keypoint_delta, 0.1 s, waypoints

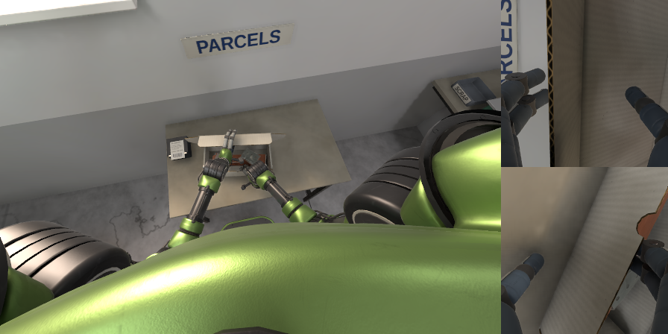R -14 961 320, -36 82 45, -51 -57 64, 86, tips 0 -53 146, 12 49 147, -12 52 146. L -84 765 440, 23 18 95, -5 98 -18, 82, tips 0 53 145, 12 -49 147, -12 -42 147. Base. Head -12 69. Camera 1814, 0 93 36, 100 0 0

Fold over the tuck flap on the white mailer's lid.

R505487508497497503500502497t500500500i500500500m500500501 L472480481500530479507527505t500499501i500496500m500493500 B500500500 E496498
